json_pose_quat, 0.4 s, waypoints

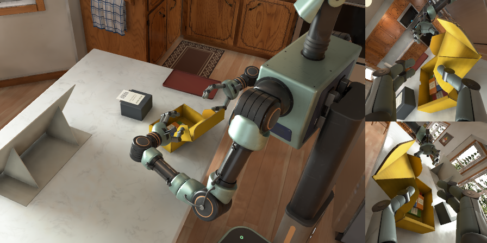R 421 -53 1103, 22 96 -20, 67 0 74, 45, tips 0 -32 146, 12 30 146, -12 30 147. L 431 137 1103, 12 -97 -20, -67 6 -74, 44, tips 0 32 145, 12 -30 146, -12 -30 147. Base. Camera -248 947 2073, 47 -57 -67, -75 -66 4
{"right": {"position": [0.421, -0.053, 1.103], "rotation": [0.154, -0.350, -0.689, -0.615], "gripper": 0.045, "thumb": [0.000, -0.032, 0.146], "index": [0.012, 0.030, 0.146], "middle": [-0.012, 0.030, 0.147]}, "left": {"position": [0.431, 0.137, 1.103], "rotation": [0.184, 0.315, -0.706, 0.607], "gripper": 0.044, "thumb": [0.000, 0.032, 0.145], "index": [0.012, -0.030, 0.146], "middle": [-0.012, -0.030, 0.147]}, "base": [0.000, 0.000, 0.000]}

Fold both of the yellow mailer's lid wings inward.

{"right": {"position": [0.405, -0.119, 1.089], "rotation": [0.143, -0.372, -0.643, -0.654], "gripper": 0.043, "thumb": [0.000, -0.030, 0.146]}, "left": {"position": [0.421, 0.204, 1.088], "rotation": [0.176, 0.339, -0.661, 0.646], "gripper": 0.043, "thumb": [0.000, 0.030, 0.145], "index": [0.012, -0.031, 0.146]}, "base": [0.000, 0.000, -0.001]}
